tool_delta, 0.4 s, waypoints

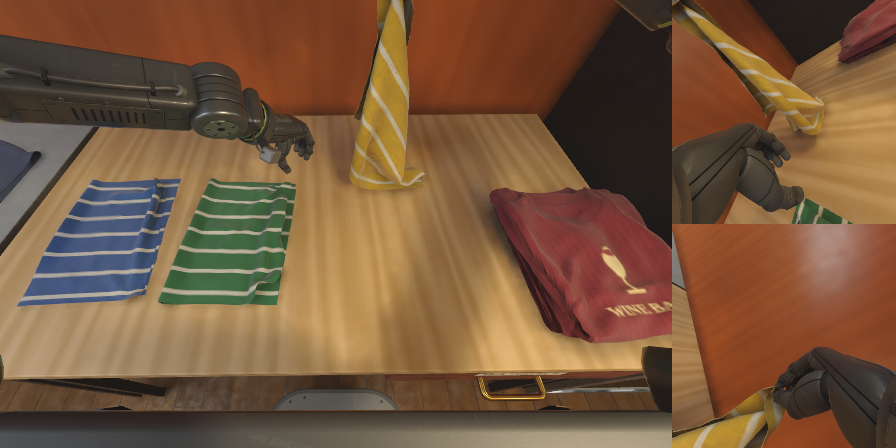R 81 113 523, 0 88 48, -52 -41 75, 0, tips 13 39 102, 18 47 105, 3 45 104, -11 42 103, -23 43 92. L -76 367 408, 0 100 9, -65 7 -76, 34, tips 13 -16 105, 18 -62 105, 3 -62 105, -11 -63 102, -23 -64 92. Base. Head 0 54. Camera 1329, 0 82 58, 100 0 0

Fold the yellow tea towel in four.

R500500500500500501500t506533475i498477488m501490495r500500500l500500500 L500500500500500500499t500499500i500500500m500500500r500500500l500499500 B500500500 E497496
